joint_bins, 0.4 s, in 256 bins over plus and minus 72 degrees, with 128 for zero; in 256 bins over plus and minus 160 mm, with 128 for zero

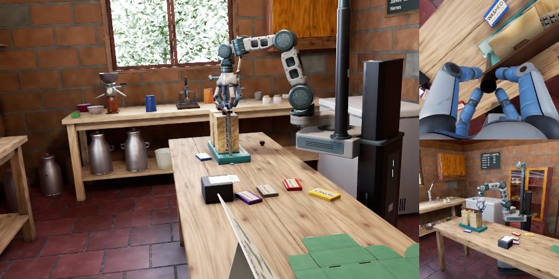R joints -59 35 9 95 -1 76 142, 476 292 305, 0 0 -100, -46 -89 0, 43, tips 0 -31 157, 30 0 156, 0 31 157, -31 0 157. Torso joints 595. Base. Camera -839 1658 567, 71 -66 -22, -69 -72 -5

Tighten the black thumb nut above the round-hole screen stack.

135 119 126 131 128 127 47 72 128 128 128 129 128 129 128 128 128 128 128 128 128 128 128 128
